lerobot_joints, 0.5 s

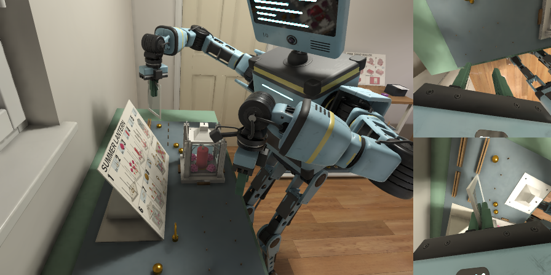R joints 143 52 -118 91 -71 89 -67, 512 -351 1106, 1 0 -100, -98 -19 -1, 2. L joints 119 52 -85 102 98 -101 2, 483 279 1092, 0 0 -100, -76 -65 0, 47. Torso joints 460. Base. Camera 827 648 1514, -45 -73 -51, -88 47 8
{"right_j1.pos": 142.9, "right_j2.pos": 52.3, "right_j3.pos": -117.7, "right_j4.pos": 91.5, "right_j5.pos": -71.1, "right_j6.pos": 88.8, "right_j7.pos": -67.0, "right_grip.pos": 2, "left_j1.pos": 118.8, "left_j2.pos": 51.7, "left_j3.pos": -84.5, "left_j4.pos": 101.8, "left_j5.pos": 98.1, "left_j6.pos": -101.2, "left_j7.pos": 2.1, "left_grip.pos": 43, "t1.pos": 460.1, "forward.pos": 0.0, "left.pos": 0.0, "turn_left.pos": 0.0}

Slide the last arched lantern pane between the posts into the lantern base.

{"right_j1.pos": 146.1, "right_j2.pos": 48.2, "right_j3.pos": -111.4, "right_j4.pos": 102.8, "right_j5.pos": -66.2, "right_j6.pos": 91.2, "right_j7.pos": -72.1, "right_grip.pos": 0, "left_j1.pos": 118.9, "left_j2.pos": 51.7, "left_j3.pos": -84.5, "left_j4.pos": 101.9, "left_j5.pos": 98.1, "left_j6.pos": -101.2, "left_j7.pos": 2.1, "left_grip.pos": 43, "t1.pos": 459.6, "forward.pos": 0.0, "left.pos": 0.0, "turn_left.pos": 0.0}
